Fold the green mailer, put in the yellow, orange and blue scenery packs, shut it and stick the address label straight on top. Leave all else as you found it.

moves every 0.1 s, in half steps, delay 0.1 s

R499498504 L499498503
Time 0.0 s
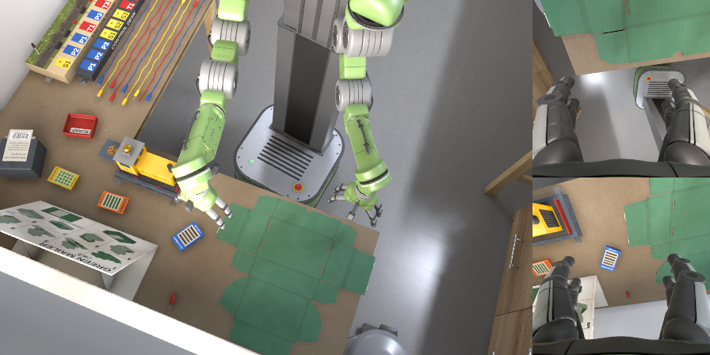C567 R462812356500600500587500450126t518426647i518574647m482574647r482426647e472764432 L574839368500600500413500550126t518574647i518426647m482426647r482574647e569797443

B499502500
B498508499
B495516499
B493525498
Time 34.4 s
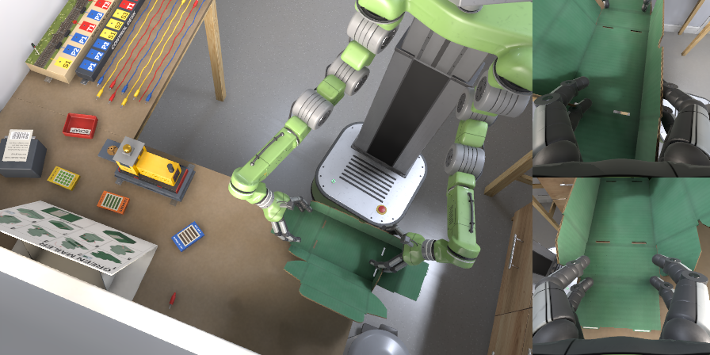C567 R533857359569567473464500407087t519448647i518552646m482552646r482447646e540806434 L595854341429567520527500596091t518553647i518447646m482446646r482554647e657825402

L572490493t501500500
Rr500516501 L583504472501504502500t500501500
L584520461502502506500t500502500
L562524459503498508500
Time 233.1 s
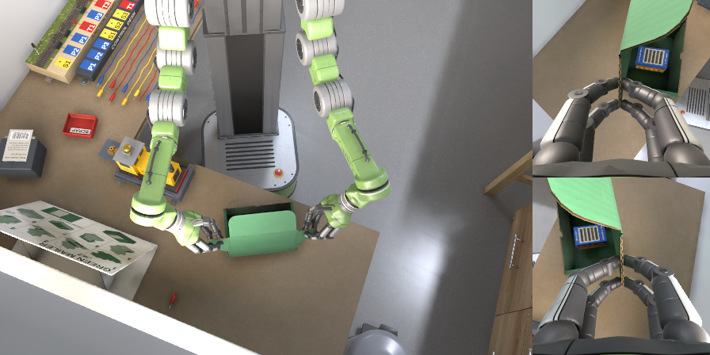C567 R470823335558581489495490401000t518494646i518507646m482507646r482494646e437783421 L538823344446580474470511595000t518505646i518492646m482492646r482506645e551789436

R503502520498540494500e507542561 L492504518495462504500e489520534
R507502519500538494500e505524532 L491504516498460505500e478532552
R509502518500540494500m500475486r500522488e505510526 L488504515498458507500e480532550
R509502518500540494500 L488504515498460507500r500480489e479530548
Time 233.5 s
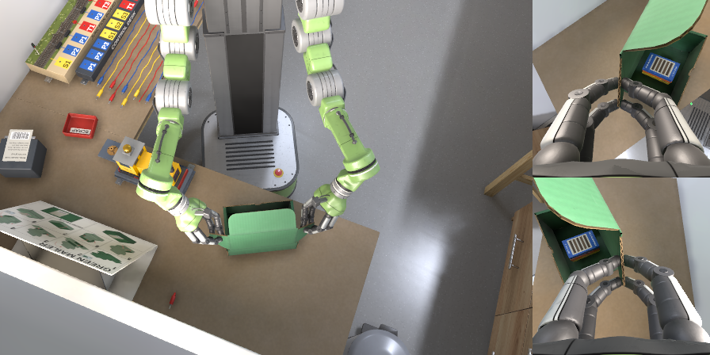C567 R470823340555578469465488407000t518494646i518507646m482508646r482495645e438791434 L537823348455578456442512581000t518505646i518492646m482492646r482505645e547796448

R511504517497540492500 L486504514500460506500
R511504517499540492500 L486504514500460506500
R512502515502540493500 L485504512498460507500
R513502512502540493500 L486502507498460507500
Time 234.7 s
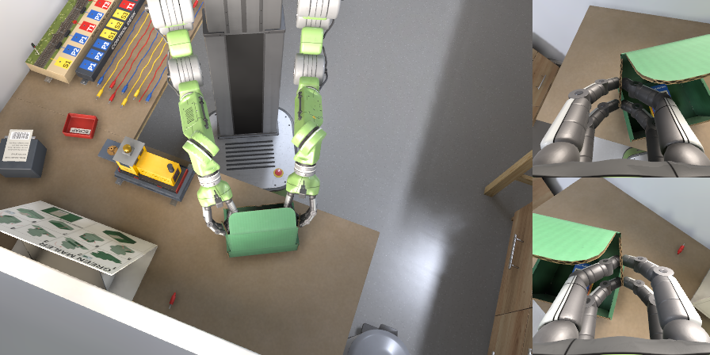C567 R476824346521574436406496466000t518494646i518507646m482507646r482494645e444797458 L529824353496573432401504510000t518505646i518492646m482492646r482505645e537803468

R517500505497538492500 L484500502498462505500
R517502505495532491500 L484502502496464506500
R513510506487520492500 L488508507487470505500
R508518505474504492500 L497518514474482499500
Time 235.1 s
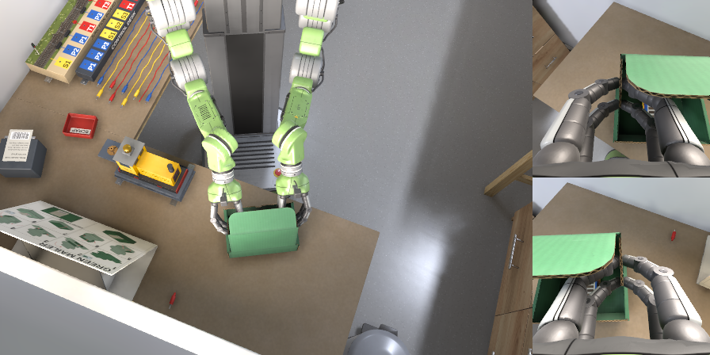C567 R479824346506572431400501491000t518494646i518507646m482507646r482494645e446797459 L526824353512573432401500483000t518505646i518492646m482492646r482505645e534803467

R504526505464492494500 L501524521464490496500
R501530504462486495500 L503528520461494493500
R503532501462486495500 L504532516462494490500
R501534497461488493500 L503534514462494490500
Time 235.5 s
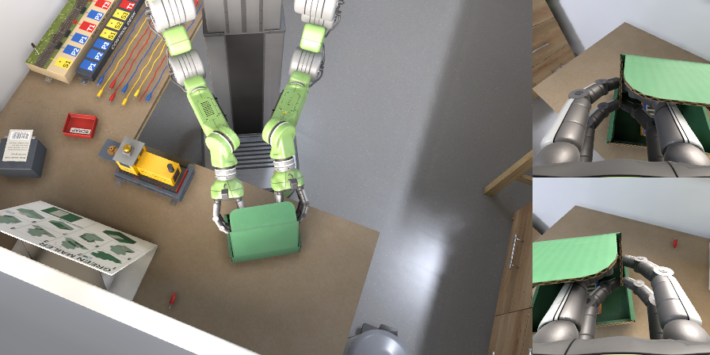C567 R481828347511556418401503489000t518494646i518507646m482507646r482494646e443803468 L526828355521556420404497473000t518505646i518492646m482492646r482505645e536809477

R501534496463488492500 L502534510464494489500
R499532496466490495500 L501532508467496491500
R499528498471492496500 L501530508471498491500
R500520500480494497500 L500520506481498494500
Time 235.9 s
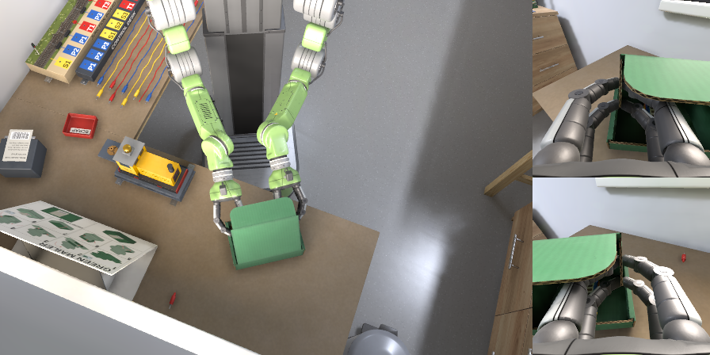C567 R481833346520533408402504480000t518494646i518507646m482507646r482494646e440809474 L527833357527533410405497470000t518505646i518492646m482492646r482505645e539814485

hold
R500504500 L502502499498500501500
hold
hold
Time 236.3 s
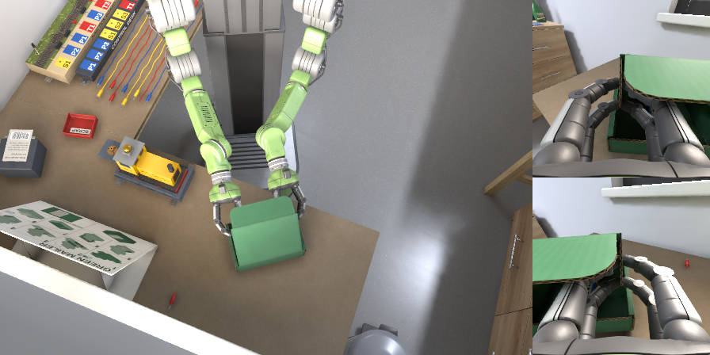C567 R481835345522525406403503478000t518494646i518507646m482507646r482494646e439812476 L527835358529524407405497470000t518505646i518492646m482492646r482505645e540817486

Rt500515492i500478488m500477488r500520490e500498500 Le500512500
Rt500507497i500490495m500489495r500509496
Rt500499500i500500501m500500501r500501500
Ri500501500m500501500r500499500 L500500500
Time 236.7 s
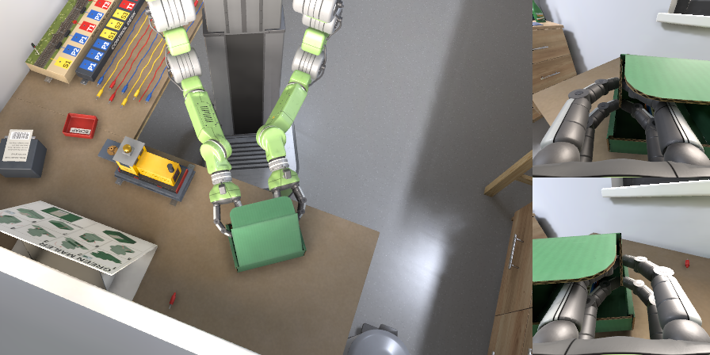C567 R481835345523525406403503478000t518494646i518507646m482507646r482494646e439812476 L527835358529524407405497470000t518505646i518492646m482492646r482505645e540819487

R498502501t500499500i500501500m500501500r500499500
Rt500498499i500502499m500501499r500498499
Rt500496499i500503499m500503499r500496499
Rt500490500i500510500m500509499r500489500
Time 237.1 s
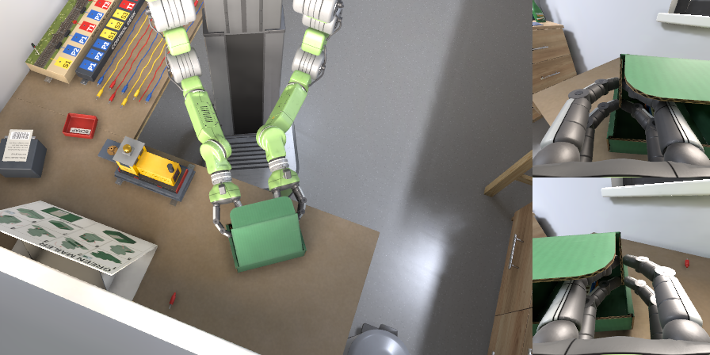C567 R481836345523525406403503478002t518491646i518510646m482511647r482492646e439812476 L527835358529524407405497470000t518505646i518492646m482492646r482505645e540819486

Rt500490501m500511500r500489501
R501498502
Rm500503500
Rm500499500
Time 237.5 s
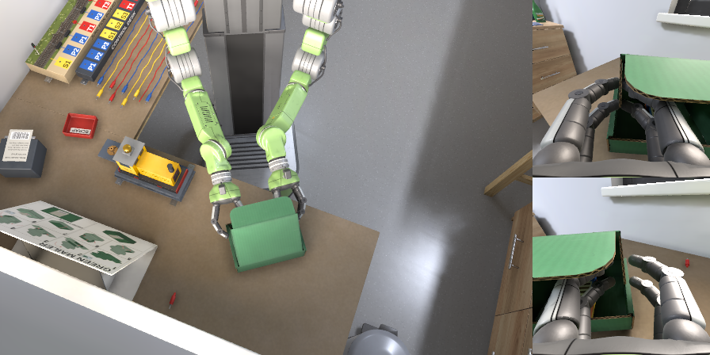C567 R481836345522525406403503478022t518481646i518519646m482521646r482482646e439812476 L527835358529524407405497470000t518505646i518492646m482492646r482505645e540819486

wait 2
Lm500524486r500480490
hold
R499498503
R493494517499496503500
R484490538498492505500
R466484540505496509500
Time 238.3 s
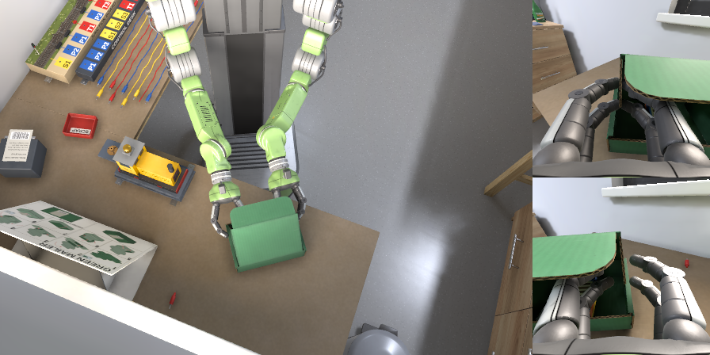C567 R481835346523525406403502477023t518480646i518520646m482520646r482481646e439811477 L527835358529524407405497470000t518505646i518492646m482492645r482506646e540819486

R447476525516502509500
R441464502531506508500
R441454485542508510500
R459440481549500512500
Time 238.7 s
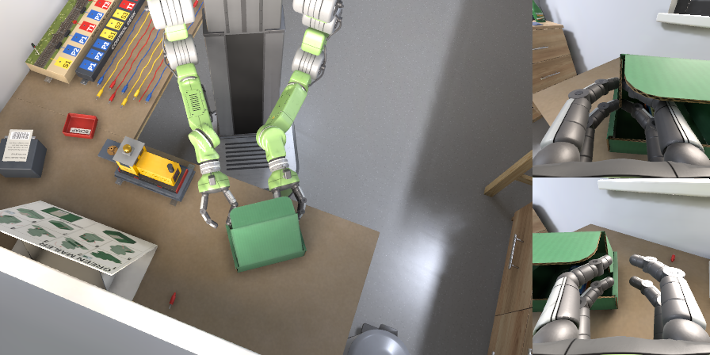C567 R473832352523533408403499476023t518480646i518520646m482520646r482481646e437804483 L527835358529524407405497470000t518505646i518492646m482492645r482506646e539819486

R480430486552490513500e517464417 Le500498500
R502428493553482511500e517468400
R514432497551480507500e517464388
R529446504552480496500e513460389
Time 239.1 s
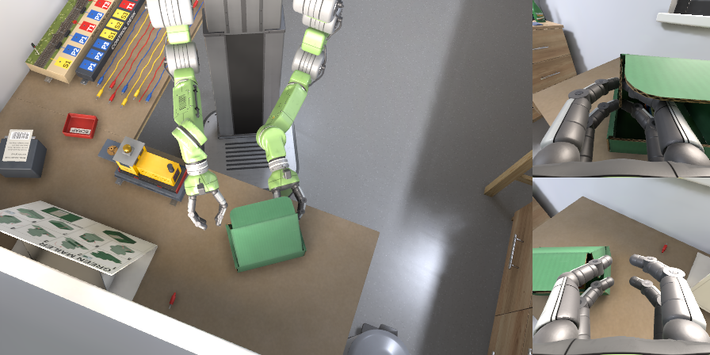C567 R467819349522566428404500471023t518480646i518520646m482520646r482481646e441796468 L527835358529524407405497470000t518505646i518492646m482492645r482506646e540818486

R546460509550482486500e512456398 Le500504500
R558474513549484478500e512460409
R564480517550486474500e510464416
R564482517550488474500e509466420
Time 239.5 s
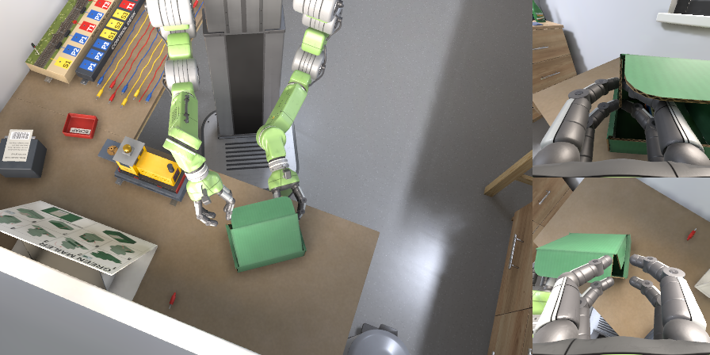C567 R475811351535584458410519462023t518480646i518520646m482520646r482480646e443788448 L527835358529524407405497470000t518505646i518492646m482492645r482506646e540819487

R566484517550488474500 Le500504500
R574488516549488476500
R583492517546490479500
R593498516540494488500
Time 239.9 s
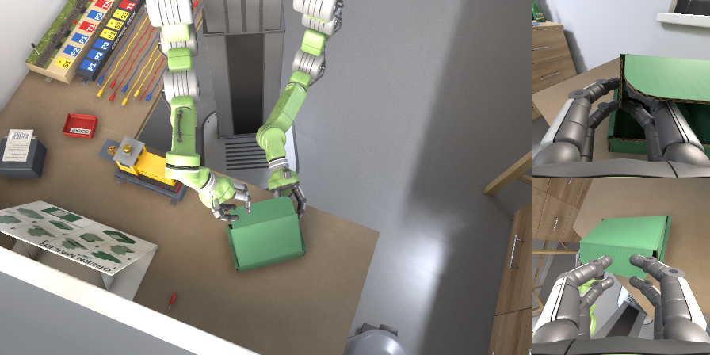C567 R489807355553584491419547466023t518480646i518520646m482520646r482480646e446780433 L527835358529524407405497470000t518505646i518492646m482492645r482506646e540819487

R599508515533498499500
R592516514525500504500
R578524515517502505500
R550532514
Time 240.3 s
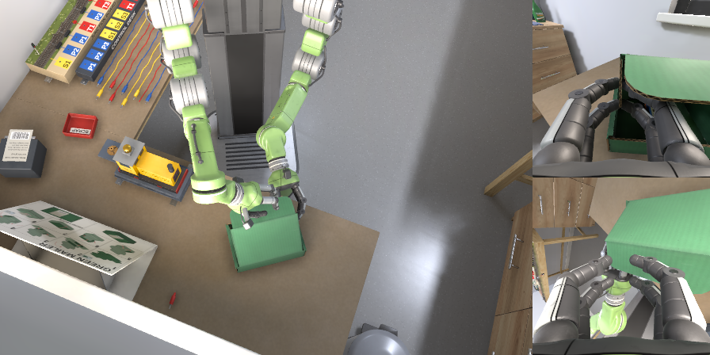C567 R509809359556582514421557477023t518480646i518520646m482520646r482480646e454772424 L527835358529524407405497470000t518505646i518492646m482492645r482506646e540819487

R523536515497500499500
R506526511493500498500
hold
hold
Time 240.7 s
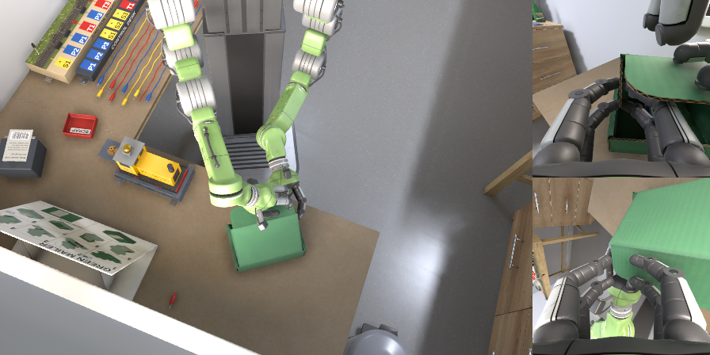C567 R515815361555582515421557478023t518480646i518520646m482520646r482480646e456775425 L527835358528524407405497470000t518505646i518492646m482492645r482506646e540819487

hold
hold
R498500501
R499500498
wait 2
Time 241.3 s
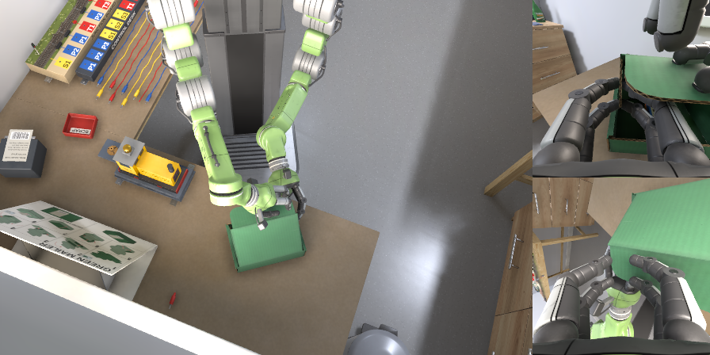C567 R515815361555582514421557478023t518480646i518519646m482520646r482480646e456775425 L527835358529524407405497470000t518505646i518492646m482492645r482506646e540819487

hold
Lt500488494i500517492m500516492r500486493
L501500502t500497499i500504499m500504499r500497499
Lt500501500i500499500m500499500r500501500
Lt500501500i500499500m500499500r500501500
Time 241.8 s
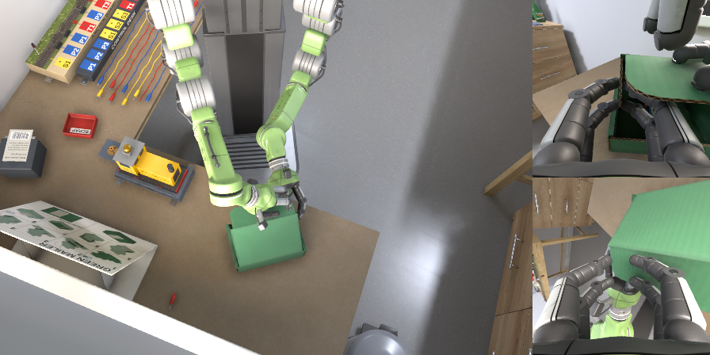C567 R515815361555582514421557478023t518480646i518519646m482520646r482480646e456775424 L527835358529524407405497470000t518506647i518491647m482491646r482506646e540819487

Lt500502499i500498499m500499499r500502499
Lt500502499i500498499m500499499r500503499
L498498501t500508500i500493500m500494500r500507501
R499500503i500501501 Lt500513500i500488500m500486500r500513501
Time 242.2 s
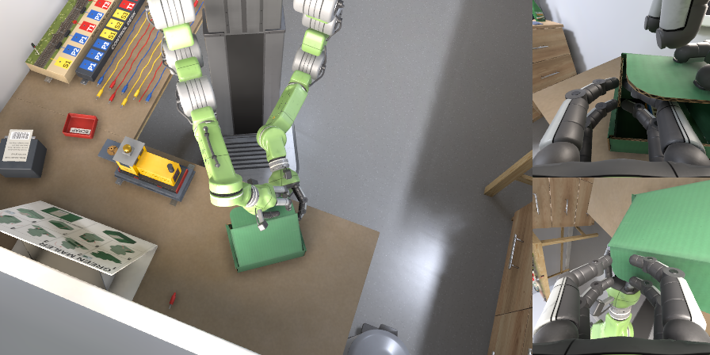C567 R516815361555582514421557478023t518480646i518519646m482520646r482480646e456775425 L527836358529525407405497470004t518509646i518489646m482488646r482509645e540819487

Lt500516501i500484501m500479500r500517501
Ri500502501 Lt500517500i500483500m500480500r500518500
Lt500517500i500482500m500483500r500519500
Lt500517500i500482500m500484500r500519500
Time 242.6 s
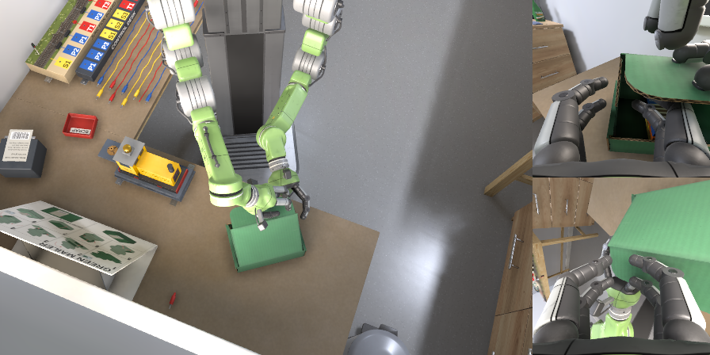C567 R515815361555582514421557478023t518480646i518519646m482520646r482480646e456775425 L527836358528524407405497470042t518529647i518471647m482467646r482528646e540819487

Lt500517500i500481500m500484500r500519500
Lt500516500i500483500m500484500r500517500
Ri500503501 Li500489500m500491500
Lr500506500
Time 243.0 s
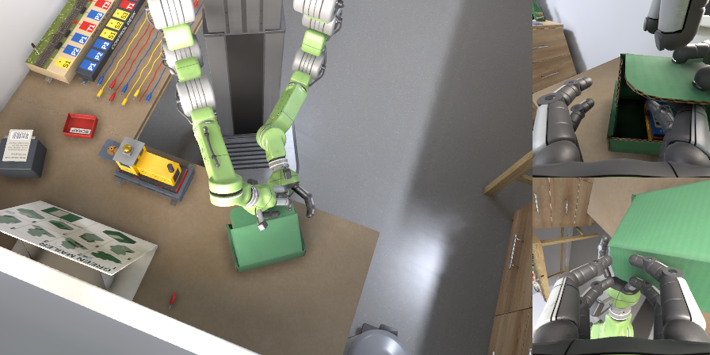C567 R515815361555582514421557478023t518480646i518519646m482520646r482480646e456775425 L527836358528524407405497470085t518551647i518449647m482448647r482550647e540819487

Ri500504501
Lt500501500
hold
Ri500504501
hold
Ri500505501
L499498503
hold
L497498510499500498500
L494496532499504496500
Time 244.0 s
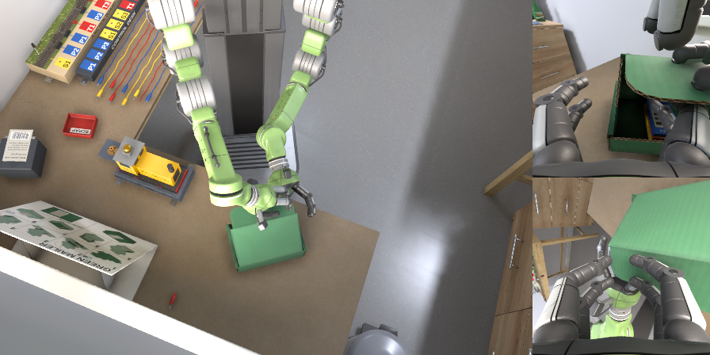C567 R516815361555582514421557478023t518480646i518519646m482520646r482480646e456775425 L527836358528524407405497470092t518554647i518446647m482446647r482553647e540819487

Ri500505501 L501492549502506493500
L525488553509504495500
L554482544515500501500
Ri500505501 L579478531520494508500
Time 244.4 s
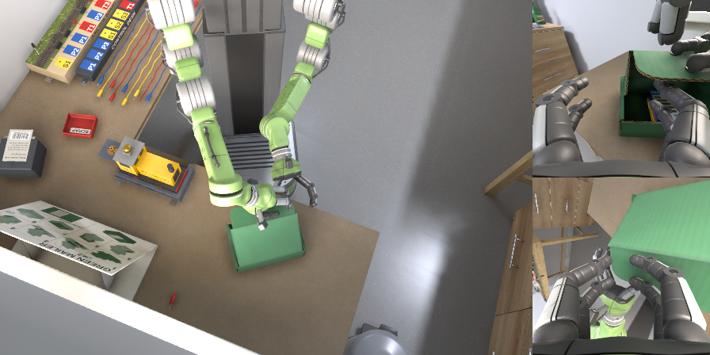C567 R515815361555582514421557478023t518480646i518520646m482520646r482480646e456775425 L528834366527526407404500472092t518554647i518446647m482446647r482553647e543817494

Ri500505501 L588466515521490512500
L585448495518486515500
L570432471515486518500
L543430442514496522500
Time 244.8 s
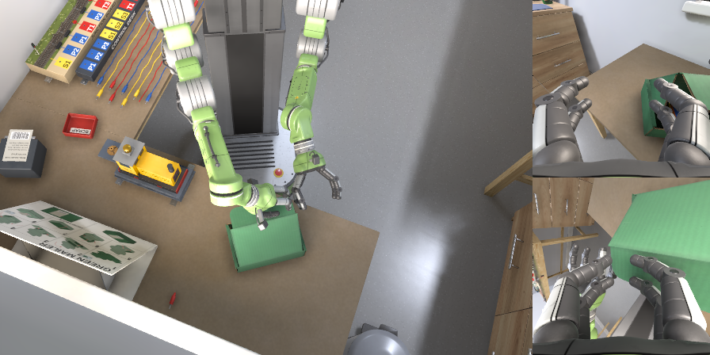C567 R516815361555582514421557478024t518480646i518520646m482520646r482480646e456775425 L547826368530542414406496466092t518554647i518446647m482446647r482553647e541813499

L511438419515510524500
L481454407516524526500
L462472405518534527500
Ri500505502 L448490408516542528500
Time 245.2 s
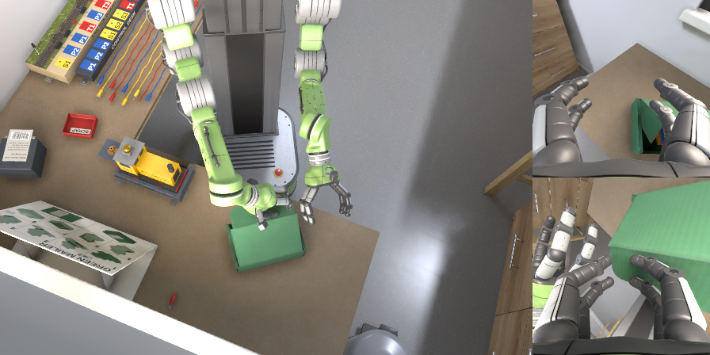C567 R516815361555582514421557478024t518480646i518520646m482520646r482480646e456775425 L548816351514555418405483473092t518554647i518446647m482446647r482553647e538809478

L442502415516546528500
L441514425515548529500
L442522434514550527500
L444532446514550527500
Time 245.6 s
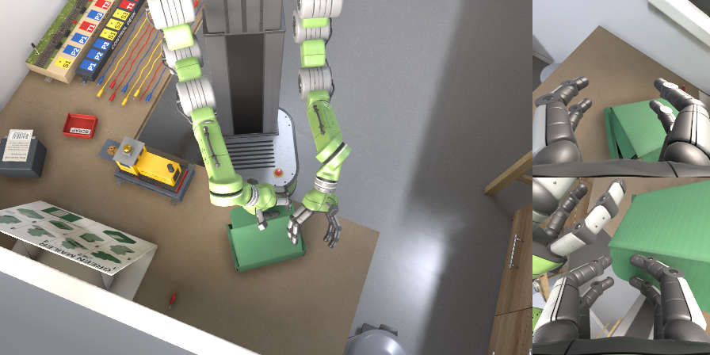C567 R515815361555582514421557478024t518480646i518520647m482520646r482480646e456775425 L536817335477563426406467501092t518554647i518446647m482446647r482553647e541803456

L449536452514550527500
L454540461513550525500
L461540469513550523500
L467542480513550523500
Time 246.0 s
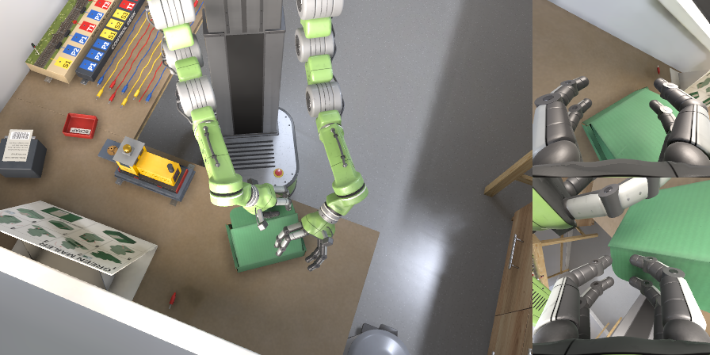C567 R515815361555582514421557478024t518480646i518520647m482520646r482480646e456775425 L525824325443562446418450529092t518554647i518446647m482446647r482553647e546796437

L474542492516546520500
L478544510524534515500
L482542521532520506500
L485538529536508500500e501460455
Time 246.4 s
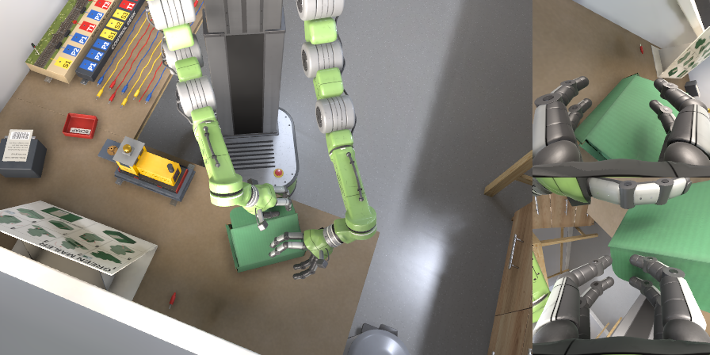C567 R516815361555582514421557478024t518480646i518520647m482520646r482480646e456775425 L520833325423559474436435542092t518554647i518446647m482446647r482553647e552783418

L489530527530502495500
L492518520518500496500
hold
L499498504502500499500
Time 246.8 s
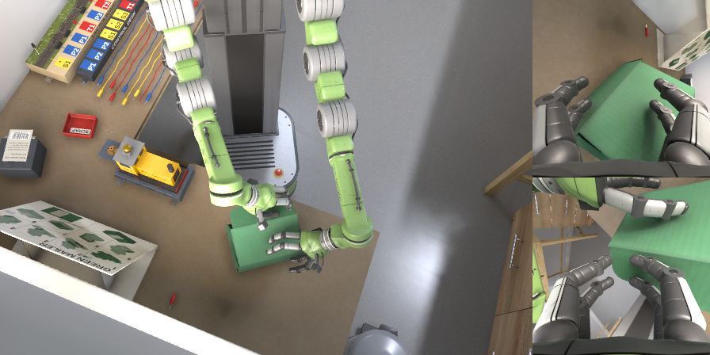C567 R516815361555582514421557478024t518480646i518520647m482520646r482480646e456776425 L518838329424563486436430532092t518554647i518446647m482446647r482553647e552778412

Ri500505501 L499498503
hold
hold
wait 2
L498498505
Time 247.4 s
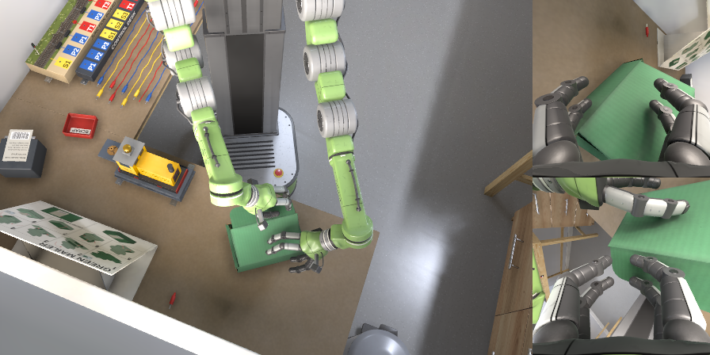C567 R516815361555582514421557478024t518480646i518520647m482520646r482480646e456776425 L518838329424564487436430532092t518554647i518446647m482446647r482553647e552777411

hold
hold
hold
R495506504495500498500e501498496 L494500506e499506496
R494510506488500496500 L492500507503502501500
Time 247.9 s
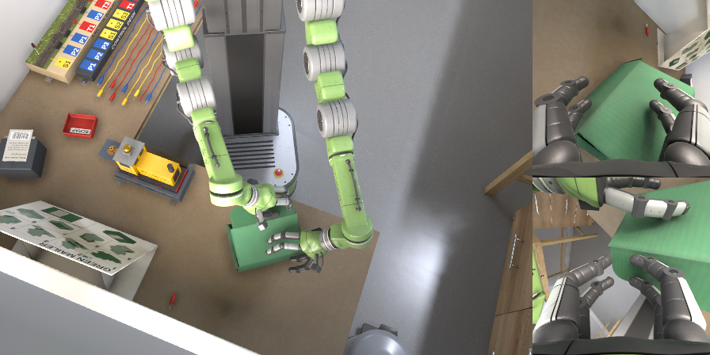C567 R516815361555582513421557477024t518480646i518520647m482520646r482480646e456776425 L518838329424564487436430532092t518554647i518446647m482446647r482553647e552778411

R492518513476500494500i500505501e493512517 L493500509500502500500e496514501
R492524520467500491500 L495498508495502498500
R492528524460500489500i500507502 L495500510490500497500
R492530526457500488500i500508502 L497498510486500497500
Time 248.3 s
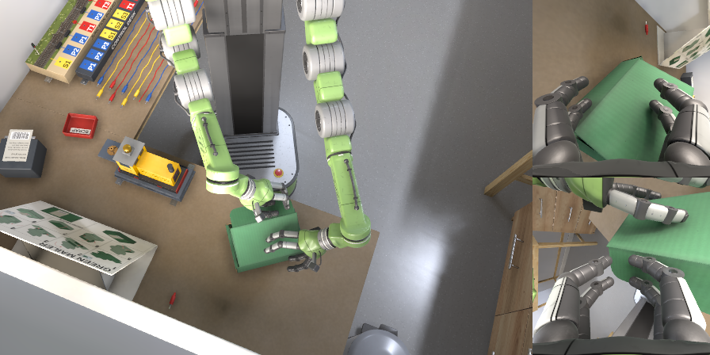C567 R514819363559580499424556467022t518480646i518518646m482519646r482480646e453779434 L517839330424564487436431533092t518554647i518446647m482446647r482553647e551781413

R494530524457500488500i500508502 L498500511486500497500
R494530519457500488500i500508502 L497500510488500496500m500501500
R495530517457500488500m500501501 L496500508490500497500
R495530515457500486500 L496500508491500499500
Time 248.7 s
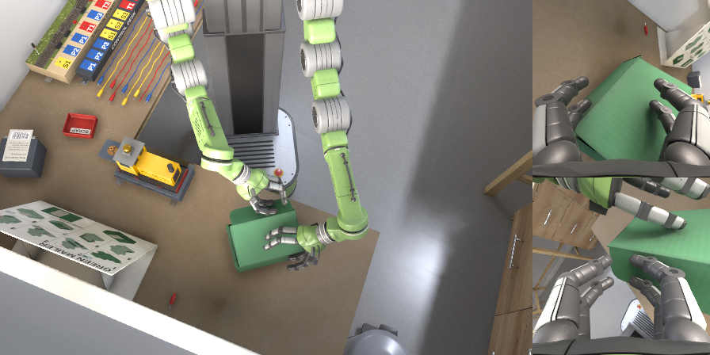C567 R514824366566571476428549451023t518480646i518519646m482519646r482480646e448791451 L517838332426564481434436540092t518554647i518446647m482445646r482553647e550787419

R496528512457500486500m500502501 L498500507491500499500m500502500
R497528510457500488500 L498500507493500498500
R498524505457500488500
R499522503457500488500i500507502 Lm500503501
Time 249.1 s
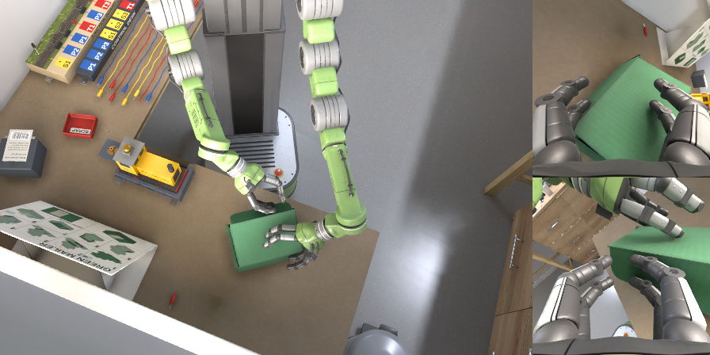C567 R513829368571555457432538437024t518480646i518520646m482519647r482480646e443800466 L516839333427564477434439544092t518554647i518446647m482444646r482553647e549790422

R500518500457500486500 L499500503500498500500m500504501
R501518497457500486500i500507502m500503500
R501518496455500488500m500503501 Lm500505501
R502518495455500488500
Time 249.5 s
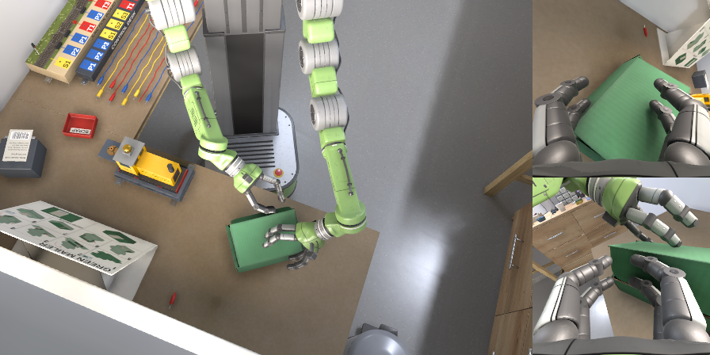C567 R513832367575534444435524428024t518480646i518521647m482519646r482480646e440808475 L516838333427564476433440544092t518554647i518446647m482444647r482553647e549791423

R502518495459500487500m500504501 L499500503500500500500m500506501
R500518494464502488500 L499500504497500499500m500506500
R499512496476502494500i500505501m500504501 Lm500507500
Ri500504501
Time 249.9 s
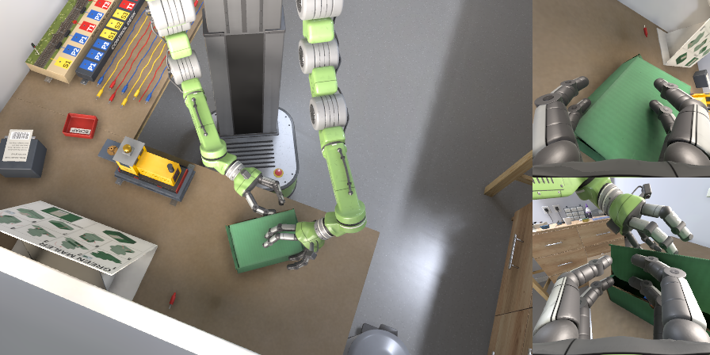C567 R513835366577512437436508424026t518480646i518522647m482519646r482480646e439816477 L516839333427564475433441545092t518554647i518446647m482445647r482553647e549791424

Ri500503501m500505501e502522495
R499498498499500498500
Ri500502501m500505502 Lm500507500
Ri500501501
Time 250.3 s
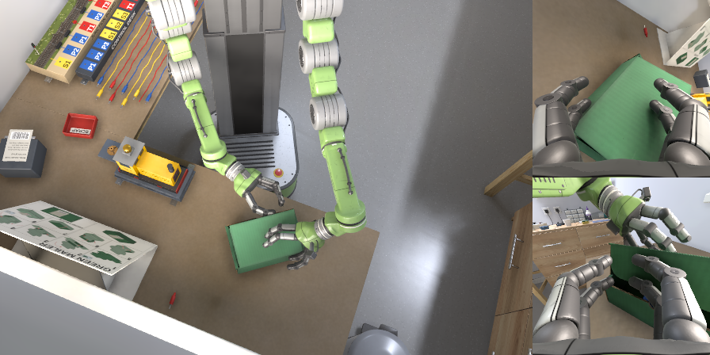C567 R513835366577510436436507424026t518480646i518523647m482519646r482480646e438818478 L516839333427564475433441545092t518554647i518446647m482445646r482554647e549792424

R502500499
R501506502495500498500i500501500m500506501 L498500505495500498500
R499514504490500497500i500501500 L496502508488500496500
R498518505490500497500i500500499m500505501 L495502510483500495500m500507501
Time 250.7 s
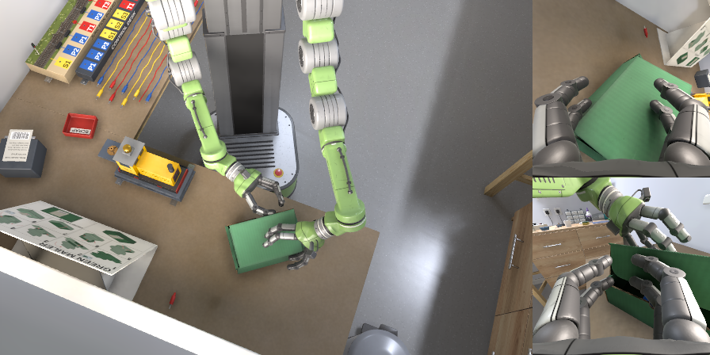C567 R513836366577509436436506424026t518480646i518522648m482520647r482480646e438819478 L516839333427564475433442546092t518554647i518446647m482446646r482554647e548792425

R498514505493500498500 L495502510483500495500
R498512505 L497502510485500495500
R498508507497500499500i500499500 L497502510486500497500
R498502511e496512508 L497504510486500497500e497510514
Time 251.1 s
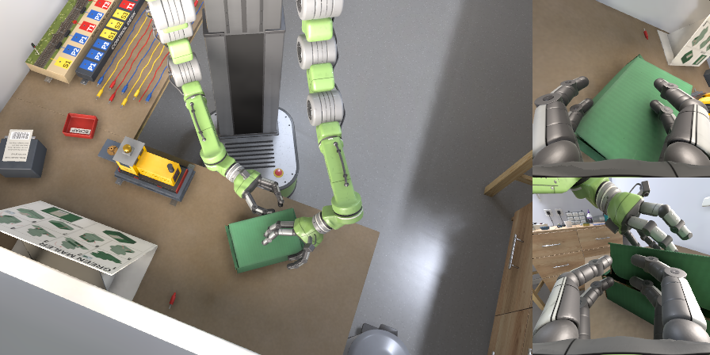C567 R513840368577505436436503423025t518480646i518522647m482520647r482480646e438821479 L516839334430563466431450552092t518554647i518446647m482448647r482555647e547797430

R494494519e498508505 L497504510486500497500m500503500r500499500e494520524
R488484526i500499500e492500524 L496506512483500493500r500498500e497516514
R481474530m500503501e495494517 L496506512480500492500m500501500e493530532
R478470533m500499500e489490536 L496508512476500492500m500498500r500497500
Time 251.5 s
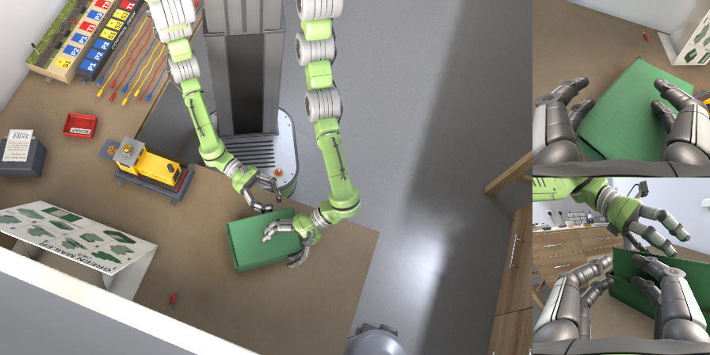C567 R512839371577505436436503423024t518480646i518521647m482523647r482480646e437822482 L516839335431561461430456556092t518554647i518446647m482450647r482556646e546800435

R480470533m500497499e489490534 L496512512474500492500m500496500
R488480521m500496499 L496512512473502491500r500496501
L498512511473502491500
R500498500 L499510509476500492500
